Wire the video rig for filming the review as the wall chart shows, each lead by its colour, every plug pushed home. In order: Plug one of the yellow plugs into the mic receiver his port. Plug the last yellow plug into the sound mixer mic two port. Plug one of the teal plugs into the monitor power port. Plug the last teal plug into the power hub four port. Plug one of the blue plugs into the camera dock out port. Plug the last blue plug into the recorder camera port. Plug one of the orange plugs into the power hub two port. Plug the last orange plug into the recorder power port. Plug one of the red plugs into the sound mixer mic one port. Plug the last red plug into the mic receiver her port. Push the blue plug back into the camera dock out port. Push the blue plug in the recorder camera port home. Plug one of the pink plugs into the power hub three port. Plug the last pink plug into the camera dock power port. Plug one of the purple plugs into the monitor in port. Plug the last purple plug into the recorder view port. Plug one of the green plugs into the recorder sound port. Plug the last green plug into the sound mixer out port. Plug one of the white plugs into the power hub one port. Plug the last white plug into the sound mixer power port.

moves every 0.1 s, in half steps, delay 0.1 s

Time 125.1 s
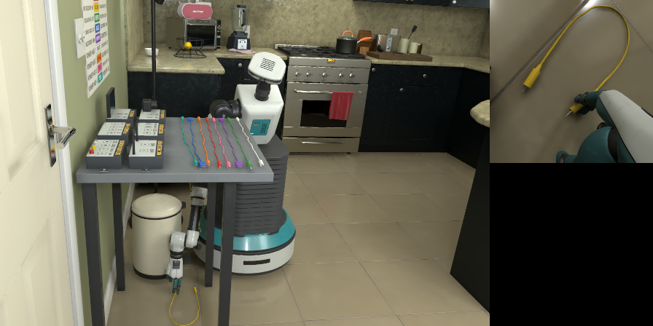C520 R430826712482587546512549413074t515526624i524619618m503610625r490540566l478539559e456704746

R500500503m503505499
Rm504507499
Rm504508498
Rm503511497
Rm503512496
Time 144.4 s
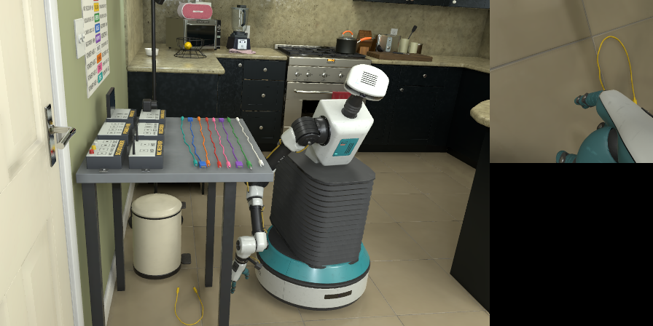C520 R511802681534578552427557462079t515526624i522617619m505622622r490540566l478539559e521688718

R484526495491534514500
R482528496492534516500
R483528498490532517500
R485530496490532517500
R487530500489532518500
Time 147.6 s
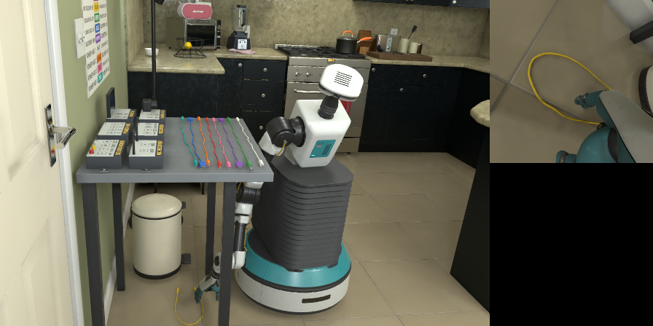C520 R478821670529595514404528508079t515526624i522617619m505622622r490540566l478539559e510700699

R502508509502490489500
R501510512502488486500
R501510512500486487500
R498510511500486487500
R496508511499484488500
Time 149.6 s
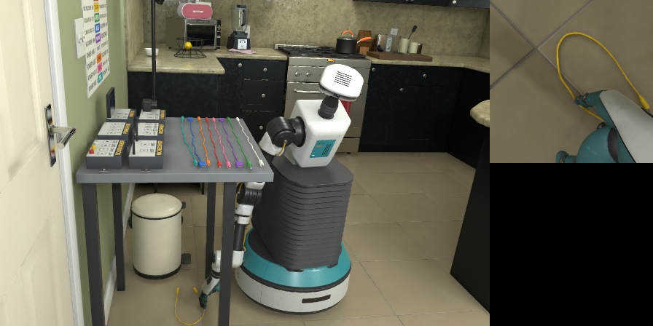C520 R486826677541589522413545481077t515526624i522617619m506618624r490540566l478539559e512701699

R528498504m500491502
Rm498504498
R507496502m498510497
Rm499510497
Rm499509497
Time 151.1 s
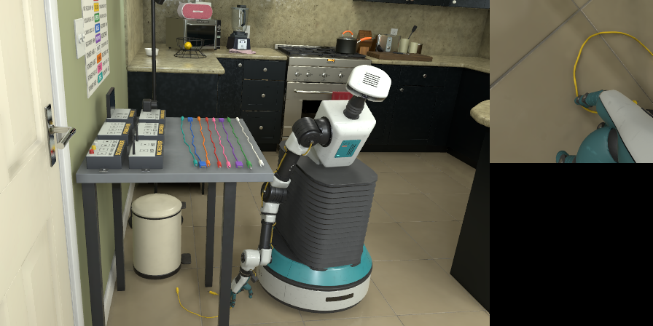C520 R520826683541588522413545481080t515526624i522617619m504624621r490540566l478539559e540700706

B507550500
B506539500
B504526500
B502512500
hold
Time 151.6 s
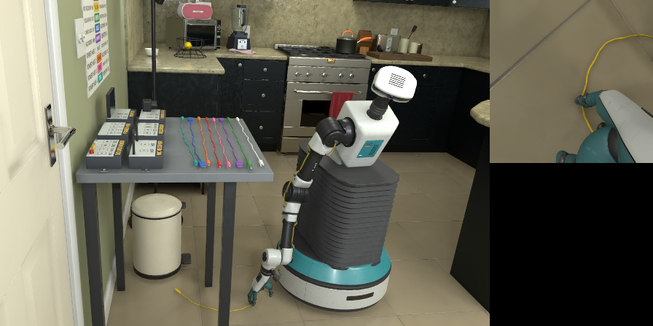C520 R541826686541588522413545481080t515526624i522617619m504624621r490540566l478539559e564701709

hold
hold
hold
Rm501499501
hold
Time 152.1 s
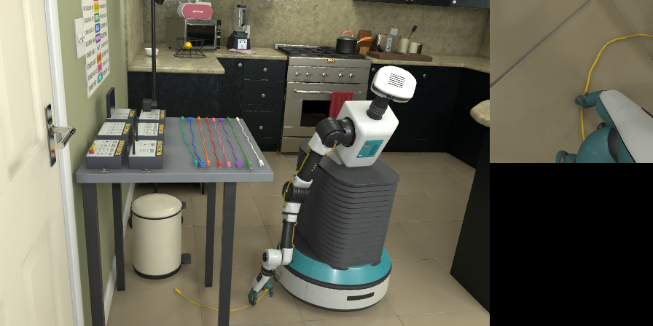C520 R541826686541588522413545481079t515526624i522617619m504623621r490540566l478539559e565701710

hold
R500490500m501496501
R500480500m501495502
R497470500
R497466500m500498501
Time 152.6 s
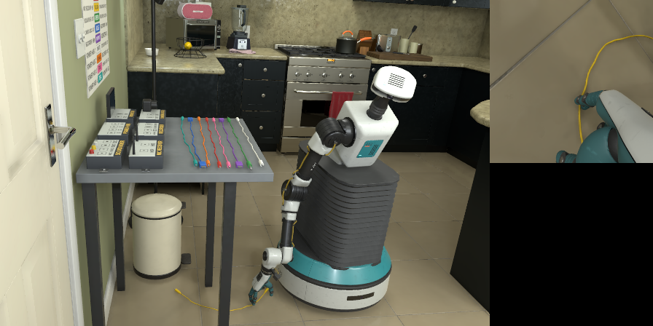C520 R540824686541588522413545481077t515526624i522617619m505618623r490540566l478539559e564700712

R497468500
R498474501
R500484500
hold
hold
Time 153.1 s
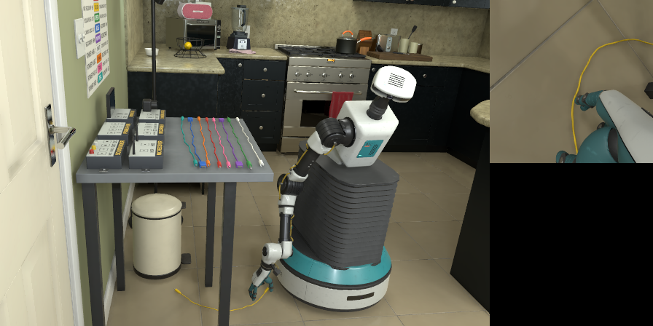C520 R540819686541588522413545481077t515526624i522617619m505617624r490540566l478539559e559695719

hold
Rt500474501i493481506m499449492
Rt500465500i493489505m501426458
Rm502441450
Rt501486498
Rt501494498
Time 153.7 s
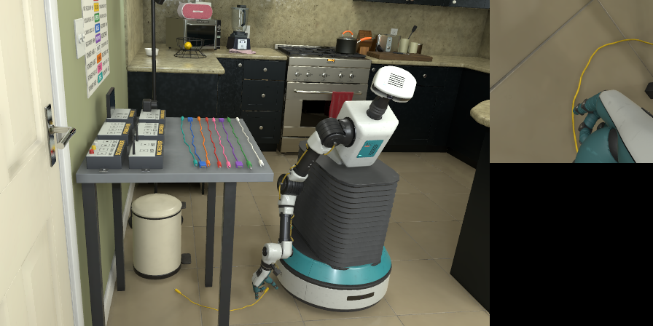C520 R540819686542588522413546481065t515494625i516603625m506546587r490540566l478539559e559695719

Rt500496499m500500496
hold
Rm500500499
hold
R500496500500498500500t500512501i500493501
R504498499502490499500t500517501i500488501
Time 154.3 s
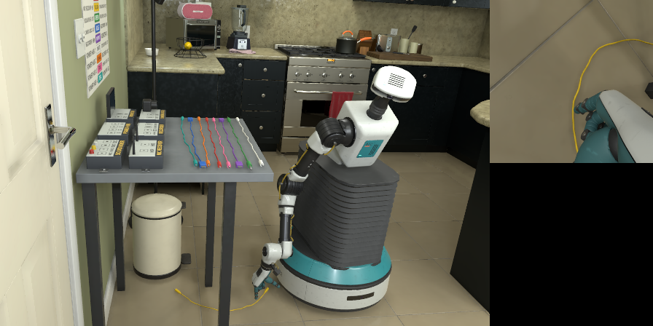C520 R540819686542588522413546481072t515487623i515604624m506544574r490540566l478539559e559696719

R508500501504482495500t500515501i500489500
R514502502505474494500t500513500i500493499
R516500501506468491500t500513500i500491499
R518500501506464491500t500512500i500488500
R516500501506464491500t500511500i500488500
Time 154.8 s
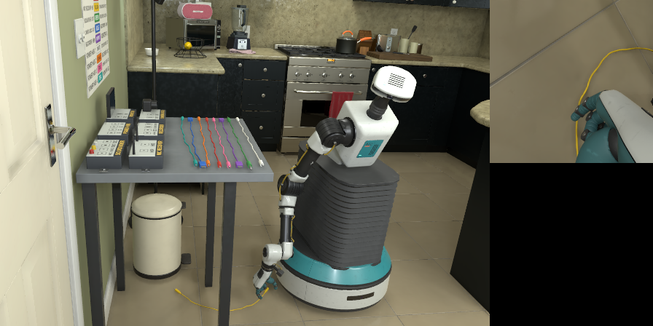C520 R543820687541585533421551467037t515512624i515585625m506544574r490540566l478539559e560696717

R517502502506464491500t500509500i500488500
R517502502506464491500t500508500i500488500
R517500502503464490500t500498500i500498500
R514500502503464490500t501510498i501488498m500500499r500500498l501500499
R512500503503464490500t500504500i500497500m500500501r500501500l501500500
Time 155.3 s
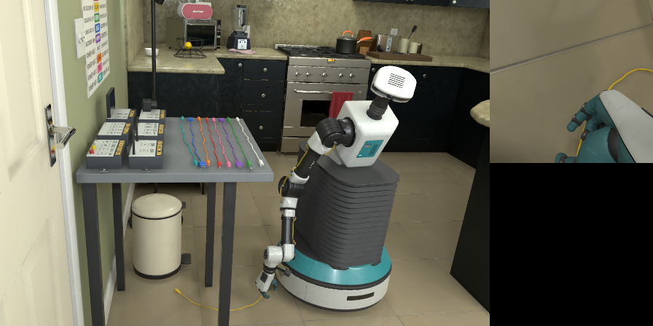C520 R546820688535581547437558448019t515523624i515570626m506544574r490540566l478539559e561697716

R514500502503464490500t500503500
R514500505503464490500t500508498i500492498m500500499r500501500
R514500505503464490500t499500500i499501500m499500500r500499500
R511500504501464492500t500498501r500499500
R512500503500464490500m500500501
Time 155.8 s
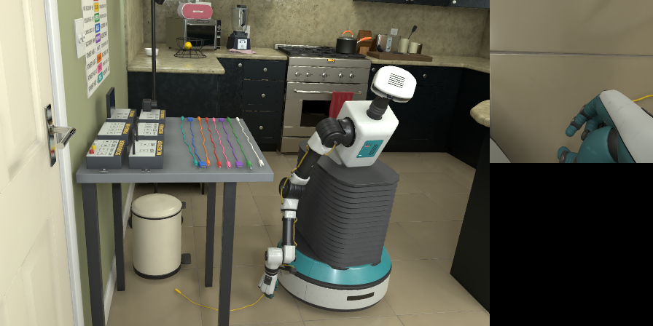C520 R549821689525577559460563434006t515531623i516562624m506543574r490541566l479539559e561698714

R511500504500464490500
R511500504500464490500
R510500503498464491500
R512500499497464490500
R510500497497464490500
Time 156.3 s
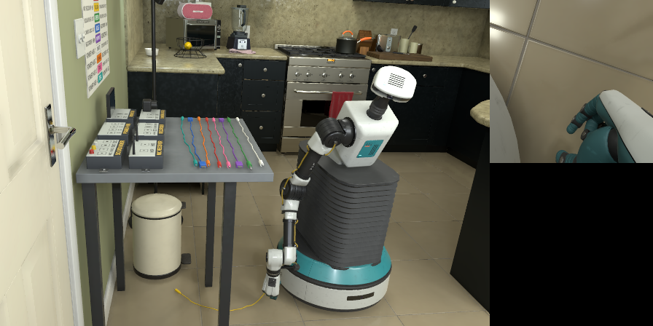C520 R551822690512575564488566426014t515527625i515567625m506544575r490540566l479539559e562699713

R510500497497464490500
R511500494496464491500
R512500493496466491500
R512500489494464489500
R510498487494464489500
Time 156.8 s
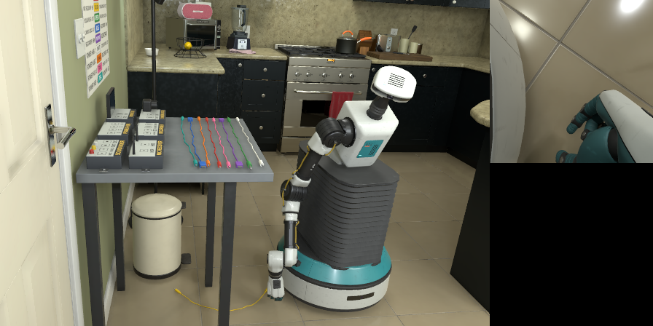C520 R553823689498577564517563424014t515526625i515567625m506544575r490540566l479539559e563700711

R511498482493464490500
R513498480491466492500
R514500479490466490500
R513498478490466490500
R513498475488466491500
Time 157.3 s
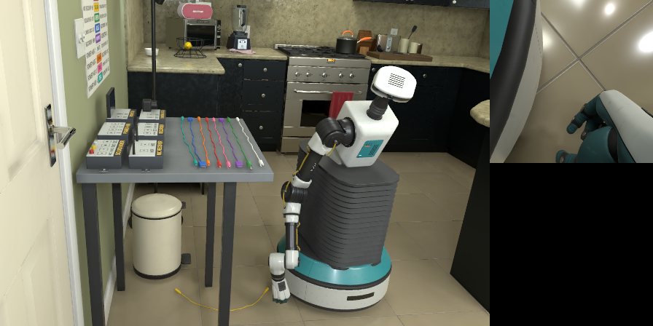C520 R556823684487581556544556430014t515526625i515567625m506544575r490540566l479539559e564700708

R512498473488466491500
R515498474487466492500
R514498472487466492500
R516498475487466492500
R515498474487466492500
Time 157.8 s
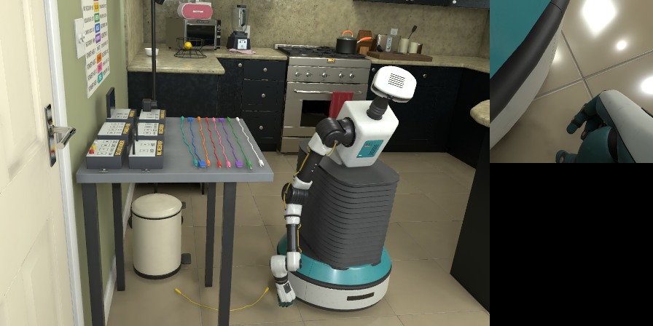C520 R559824677478588543567545441014t515526625i515567625m506544575r490540566l479539559e564701706

R515498476487466492500
R515498476487466492500
R514498479487466492500
R516498481485466494500
R515500484485466494500
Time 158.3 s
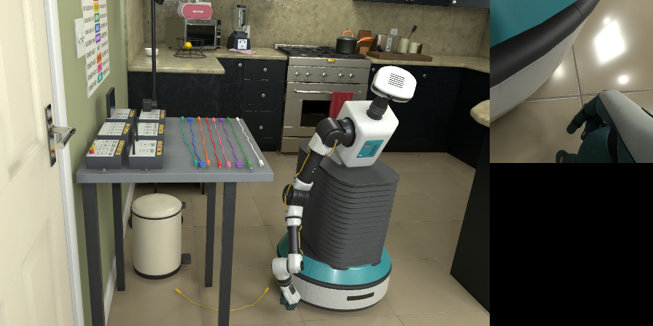C520 R562825671474593525584535459014t515526625i515567625m506544575r490540566l479539559e565702703

R516500485485466494500
R515500486485466494500
R516500488484466495500
R517500490484468495500
R518500491484468495500
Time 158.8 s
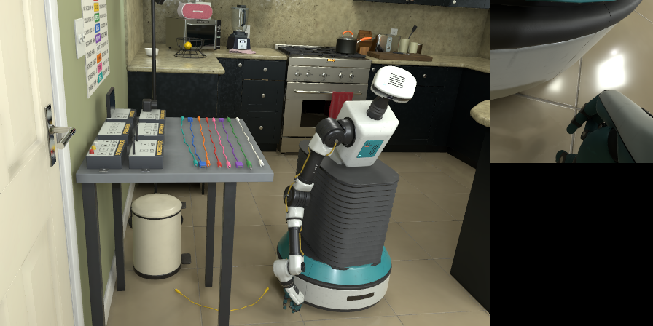C520 R566826666474596505595526482014t515526625i515567625m506544575r490540566l479539559e566702701

R517500492484468495500
R517500492484468495500
R517500492485472496500
R514500492488474497500
R511498494490480497500
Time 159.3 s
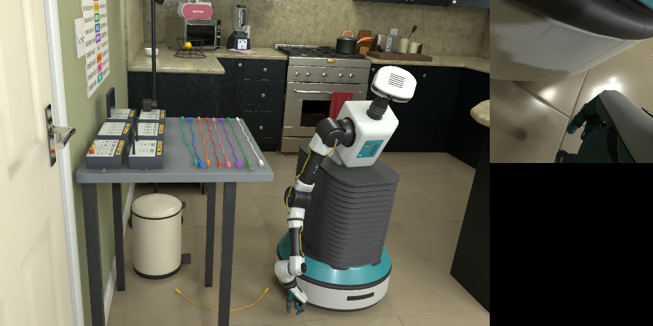C520 R570827663479597485597522505014t515526625i515567625m506544575r490540566l479539559e567703701

R508498497493486498500
hold
R503496500497498500500
R500496500
hold
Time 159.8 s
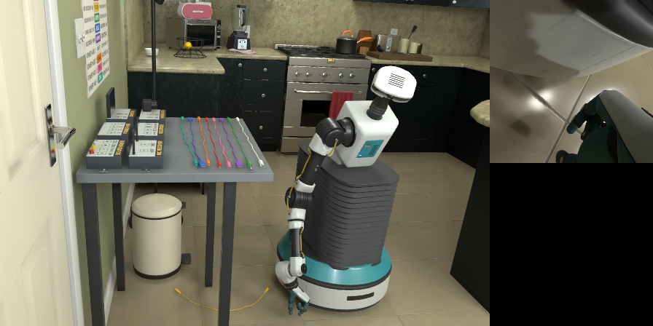C520 R572827662483596478597521514014t515526625i515567625m506544575r490540566l479539559e567703700

hold
B500500496
B499501487
B498502474
B497502460
